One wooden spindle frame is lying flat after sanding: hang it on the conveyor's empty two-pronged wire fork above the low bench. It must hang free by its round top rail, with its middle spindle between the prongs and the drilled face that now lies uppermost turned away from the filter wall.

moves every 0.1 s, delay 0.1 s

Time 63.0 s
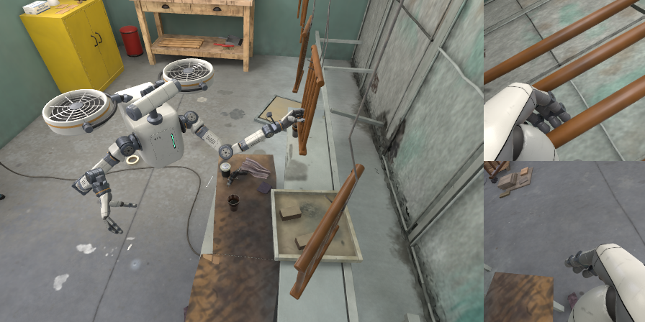C545 R377742405580560490468529410096t515488623i521606624m504606625r487607622l472604602e305754459 L581716549591472468470511405047t515484625i521422625m504422625r487422621l473420609e472767528

L457511510503499508500e476537524
L459509505505501512500e480530526
L461509501506501515500e484521520
L466508499505501514500e489513512
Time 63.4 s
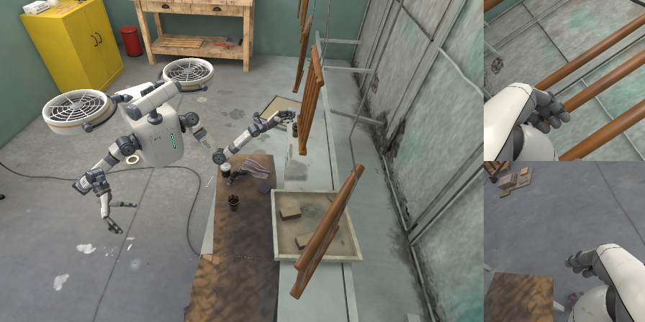C545 R377742405580560490468529410096t515488623i521606624m504606625r487607622l472604602e305754459 L563721553594487469471512405047t515484624i521422625m504422625r487422621l473420609e463780536

L472507499505501513500
L481504499504501509500
L488502499502501506500
L495502499
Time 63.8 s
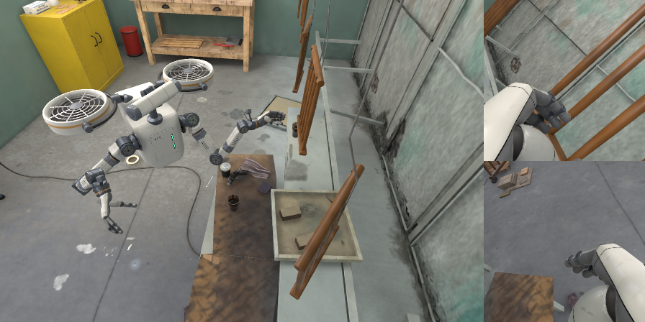C545 R377742405580560490468529410096t515488623i521606624m504606625r487607622l472604602e305754459 L552725553595504469468512406047t515484624i521422625m504422625r487422621l473420609e461782537

hold
L500500500501500500500
hold
hold
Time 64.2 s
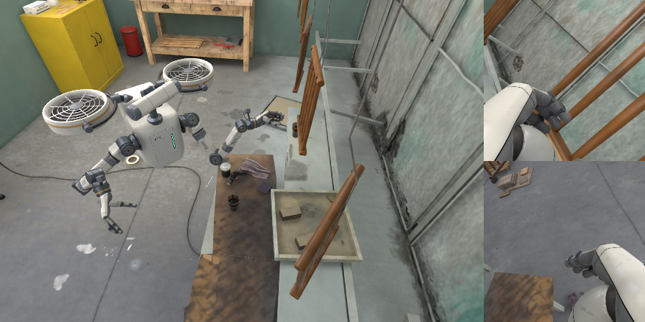C545 R377742405580560490468529410096t515488623i521606624m504606625r487607622l472604602e305754459 L551725553595506468468512406047t515484624i521422625m504422625r487422621l473420609e460782538

hold
hold
hold
hold
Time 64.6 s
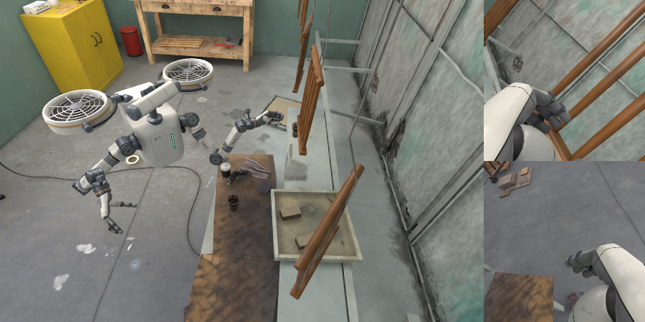C545 R377742405580560490468529410096t515488623i521606624m504606625r487607622l472604602e305754459 L551725553595506468468512406047t515484624i521422625m504422625r487422621l473420609e460782538

hold
hold
hold
hold
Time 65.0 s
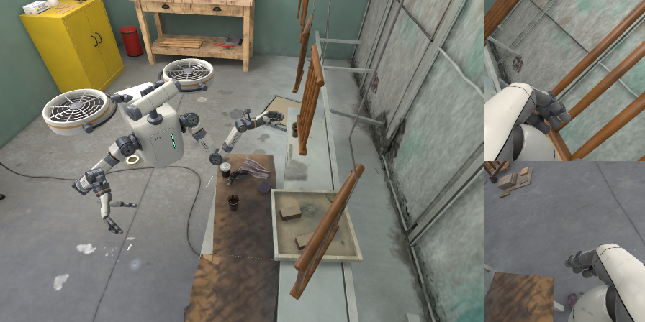C545 R377742405580560490468529410096t515488623i521606624m504606625r487607622l472604602e305754459 L551725553595506468468512406047t515484624i521422625m504422625r487422621l473420609e460782538

done
